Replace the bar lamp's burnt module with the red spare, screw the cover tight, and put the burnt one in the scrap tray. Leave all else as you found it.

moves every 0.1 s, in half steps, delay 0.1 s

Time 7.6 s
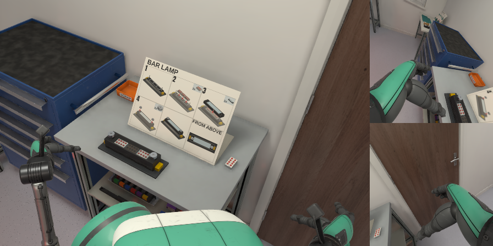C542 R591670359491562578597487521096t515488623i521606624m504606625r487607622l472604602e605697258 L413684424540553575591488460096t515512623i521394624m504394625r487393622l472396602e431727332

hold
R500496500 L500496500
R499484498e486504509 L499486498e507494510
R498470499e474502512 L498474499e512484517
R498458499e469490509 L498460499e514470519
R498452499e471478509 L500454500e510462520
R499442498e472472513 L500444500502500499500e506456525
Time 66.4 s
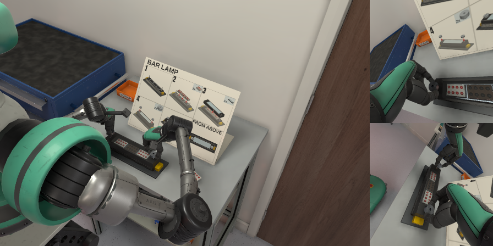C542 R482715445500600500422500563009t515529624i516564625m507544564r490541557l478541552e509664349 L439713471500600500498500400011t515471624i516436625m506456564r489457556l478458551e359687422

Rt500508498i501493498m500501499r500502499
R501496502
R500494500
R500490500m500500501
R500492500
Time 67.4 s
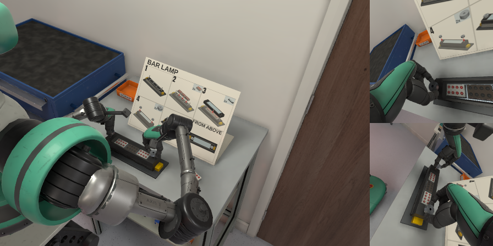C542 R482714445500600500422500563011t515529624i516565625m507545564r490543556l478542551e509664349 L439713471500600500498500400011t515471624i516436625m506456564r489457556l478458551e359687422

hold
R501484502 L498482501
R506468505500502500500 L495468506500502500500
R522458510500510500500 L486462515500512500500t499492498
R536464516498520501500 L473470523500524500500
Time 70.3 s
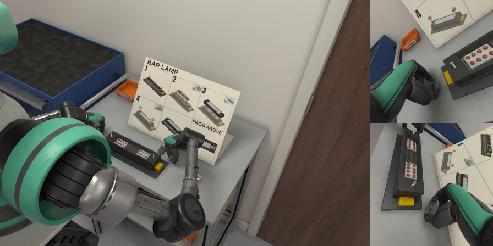C542 R499730453500600500450500586011t516529624i515564625m507545563r490543556l478542551e506668351 L423730480500600500456500410011t515471624i515436625m506455563r489457556l478458551e334682423

Rt500504499i500496499 Lt500497499i501504499
Rt501500500i500499500 Lt501500500i500501500
Rt500499500i500501500 Lt500501500i500499500
Rt500498500i500502500 Lt500501500i500498500
Ri500502500 Lt500502500i500498500
Rt500497500i500503500 Lt500503500i500497500
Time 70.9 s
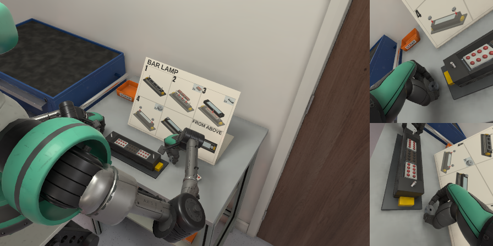C542 R499730453500600500450500586013t516527624i515566625m507545564r490543556l478542551e506668351 L423730480500600500456500410013t516473624i515434625m506455563r489457556l478458551e334682423

Rt500494500i500506500m500499504r500500503l501498502 Lt500506500i500495500m500501504r500502503l501502502
Rm500500506r500499504l501498503 Li500495500m500500506r500501503l501503503
Rt499496500i500504500m500500506r500497505l501498506 Lm500500506r500502506l501502505
Rm499500506r500498505 Li500498500m500500505r500500504
Rr500500504l500499503 Lm500501504r500500504
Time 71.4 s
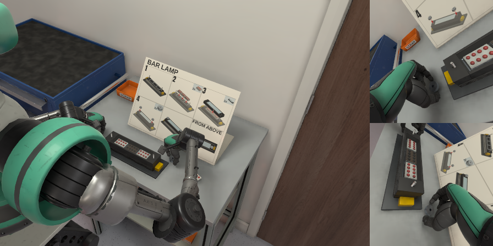C542 R499730453500600500450500586022t515521624i515573625m507544569r490541560l479539555e506668351 L423730480500600500456500410022t516479624i515428625m506455569r490459560l479461554e334682423

Rr500501503l500500502 Lm500501504l500500502
R500492500m500500502r500500502 L500488500m500500502r500500502
R500478500l500500501 L500470500m500500501r500500502l500500502
R502462499r500499501l500500501 L505452496t500502500i500499500
R501452498 L514444491r500501501l501500501
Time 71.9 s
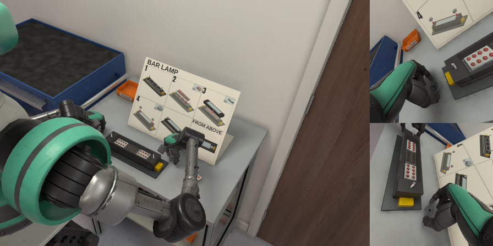C542 R499728453500600500450500586024t515520624i515574625m506544574r490541565l479539559e506667351 L423727480500600500456500410022t516479624i515427625m506456574r490459565l478461558e334682424

R503452495504504499500r500500501 L532444482498502501500t500504500i500497500
R503460491510508497500 L552446472498504501500r500501501
R505468484517512495500t500499500 L568450462498504501500t500504500i500496500
R506470479523516493500e512488438 L573452457498504501500
R506468477525518492500i500501500 L565460459498504501500t500505500i500495500
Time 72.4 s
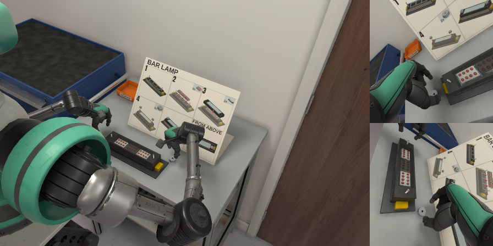C542 R500717451502600506454495589024t515520624i515574625m506544574r490540566l478539560e509665345 L432714475500600499455499411029t515483624i515423625m506456574r490460566l479461559e342684426

R506468477525518494500 L551474468
R506468477524516495500t500499500 L539488476t500504500i500496500
R504468478523516493500 L535494479t500504500i500497500
R504468478525516492500 L540496475500502500500t500504500i500496500
R504470478525516492500 L551500470502504499500t500504500i500496500e538502501
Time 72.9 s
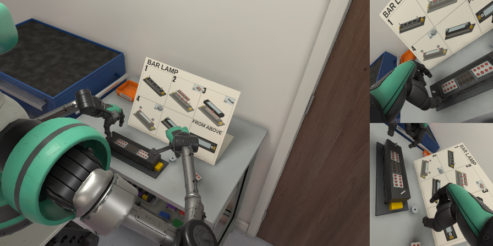C542 R501709446511596526467478592025t515519624i515575626m506544574r490540566l478539560e510661329 L445708467499600499453498412038t515489624i515417625m506456574r490460566l479461559e355685427

R506472479523516493500t500499500i499501500 L557502466502506499500t500504500i500496500
R505474482519514494500 L555504467502506499500t500504500i500496500e539498503
R504478486517512495500i500501500 L547504469t500504500i500497500e530494510
R501484489513510496500 L537502476501504498500i500498500e521492514
R500490494508506498500 L523500487e512494513
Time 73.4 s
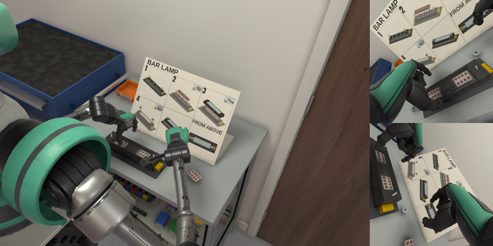C542 R503702442520589542477463590027t515518624i515576626m506544574r490540566l478539560e506662317 L458709459499600500450499413047t515495624i515411625m506456574r490460566l479461559e365685427

hold
L502500499500500500500
hold
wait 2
Lt500502500i501497500m500500504
Lt500506500i503492501m499495523
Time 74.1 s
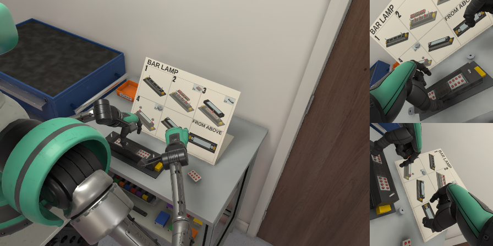C542 R503701441522587544479460589027t515518624i515576626m506544574r490540566l478539560e504663315 L461709457500600500449500414048t515497624i515410625m506456574r490460566l479461559e366684429

Lt500511500i506488500m498475543
Lt500513499i507489499m498451543
Li505493498m499445525
Lm503463507
Lm502483500
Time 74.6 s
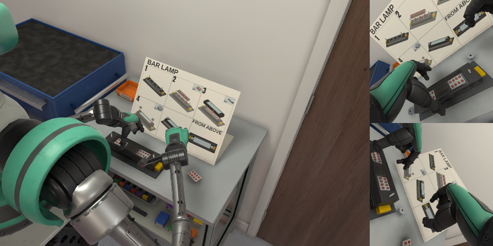C542 R503701441522587544479460589027t515518624i515576626m506544574r490540566l478539560e504663315 L461709457500600500449500414093t515511623i523395625m504411625r490460566l479461559e366684429

hold
hold
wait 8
L500502500t500499500i501497499m500501500
L500506500t500497501i501499500m500503500
L500510500
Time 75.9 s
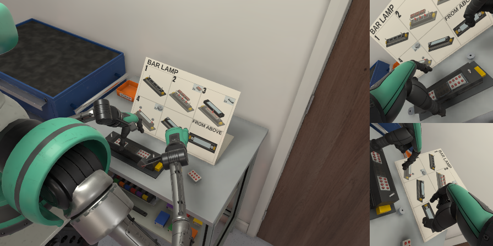C542 R503701441522587544479460589027t515518624i515576626m506544574r490540566l478539560e504663315 L461709457500600500449500414096t515511623i523398626m506394625r490460566l479461559e366684429

L498512501t500496501i500501500
L498514501i499500500
L499514498t500488502i500503501m500505500r500500499l500500499
L499514498t499498500i500501500m500502500r501500500l500500501
L500514500t499497500i500503500m500504500r501500500l500500501
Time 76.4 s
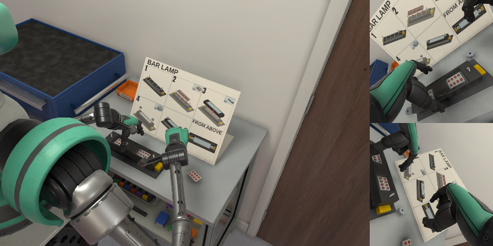C542 R503701441522587544479460589027t515518624i515576626m506544574r490540566l478539560e504663315 L461713457500600500449500414088t516502625i524399626m506399625r490460566l479461559e365685428

L500516500t500500499i500500499m500505500r500500501
L500518500t500498500i500500499r499500500
L500520500t500497500i501503498m500505500
L500522500t500496500m501505500
L499520498i500493498m501505500
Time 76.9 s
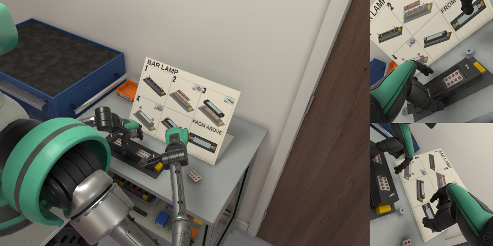C542 R503701441522587544479460589027t515518624i515576626m506544574r490540566l478539560e504663315 L461717457500600500449500414078t515500625i524408627m506406625r490460566l479461560e365685427

L500518500t500497500i500488499m500505500
L500514500t500499500i500495500m500501500
L500510500t500488500i500512500m500505499r500499498l500500498
L500504500t500500499i500502500m500501500r501500500l501500500
Lt500501499i500502499r500500501
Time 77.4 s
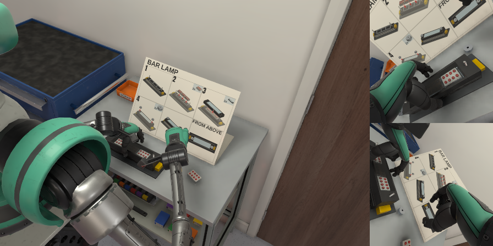C542 R503701441522587544479460589027t515518624i515576626m506544574r490540566l478539560e504663315 L461721457500600500449500414066t515491625i524407626m506413625r490460565l478461559e364685426

Li500502499r500500501l500500501
Lt500495500i500503500m500505500
Li500505500
L500500500t500494500i500505500m500505500
Lt500495500i500504500m500505500
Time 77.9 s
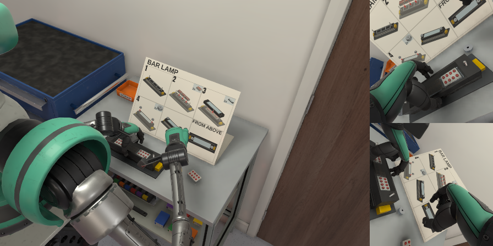C542 R503701441522587544479460589027t515518624i515576626m506544574r490540566l478539560e504663315 L461721457500600500449500414062t515490624i524409626m506416625r490460566l478461560e364685426

Lt500496500i500505500m500505500
Lt500496500i500505500m500505500
Lt500501500m500500499
Li500505500
Li500505500
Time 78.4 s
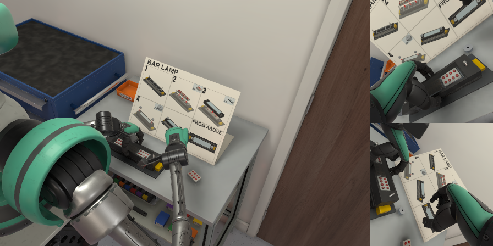C542 R503701441522587544479460589027t515518624i515576626m506544574r490540566l478539560e504663315 L461721457500600500449500414054t515487624i524416625m506420625r490460566l478461560e364685426

Li500505500
Li500505500m500500501
Lt500491500m500503500
Lt501475496i499511498m500511498r500500497l501500498
Lt503461489i498519496m499518495
Lt504459487i498522495m499519494r500500497l501500497
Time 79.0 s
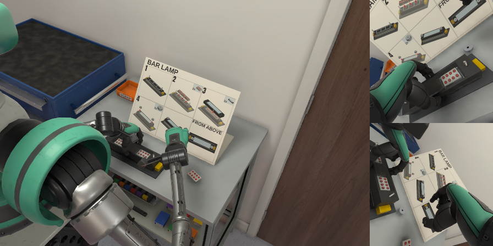C542 R503701441522587544479460589027t515518624i515576626m506544574r490540566l478539560e504663315 L461721457500600500449500414049t515486624i524421626m506421625r490460565l479461559e364685426

Lt504458486i498524494m499521493r500500497l501500497
Lr500500497
Lr500500497l500500498
Lm500521494r500500497l500500498
L500498500
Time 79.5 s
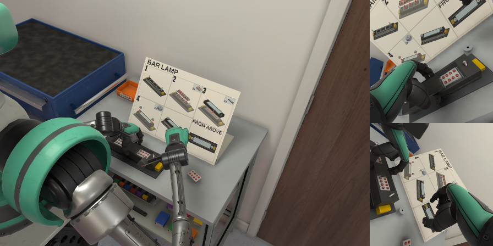C542 R503701441522587544479460589027t515518624i515576626m506544574r490540566l478539560e504663315 L461721457500600500449500414047t515484624i524422625m506421625r490460561l479461555e364685426

L500488500r500499497l500499498
L500476500
L500468500
L498468501r499499499l500499499
L500468500
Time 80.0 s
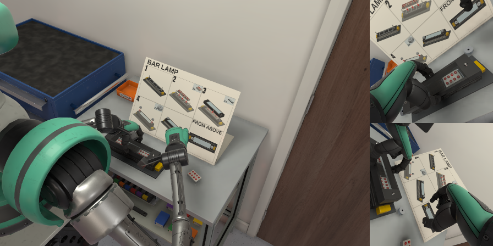C542 R503701441522587544479460589027t515518624i515576626m506544574r490540566l478539560e504663315 L461718457500600500449500414047t515484624i524422625m507422625r490459557l479460552e364685427

L500468500
R492502502499504502500 L500464500r500498499l500499499
R483504507497508505500 L496462501498502501500
R470506511494514506500 L480468508500510500500e479492519
R463506516490518509500 L457478515500520500500
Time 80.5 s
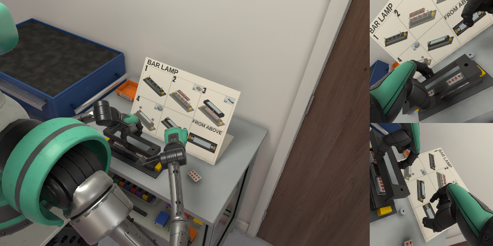C542 R502701442522588543482460590027t515518624i515576626m506544574r490540566l478539560e502666316 L461709457500600500448500414047t515484624i524422625m507422625r490457556l478458551e366685428

R455508518489520512500 L432490525500530500500
R450508522489522512500 L417496530500536500500
R448510520487524512500 L412500533500540500500
R448510522487524512500 L411500531500540500500
R450512522487524512500 L411500531500540500500
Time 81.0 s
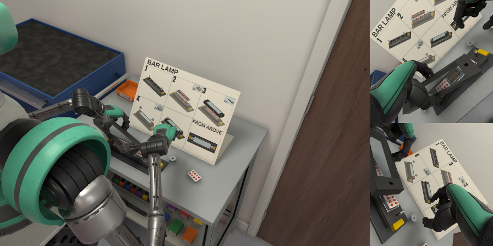C542 R491704446519593531502468595027t515518624i515576626m506544574r490540566l478539560e489679325 L445707463500600500428500430047t515484624i524422625m507422625r490457556l478458551e346680434

R450510522487524512500 L411498531498540501500
R448510520487524512500 L416498532498538501500
R448510520487524512500 L421500530500536500500
R450512522488524514500 L437500526500528500500
R450512522488524514500e466510554 L453498518500520500500
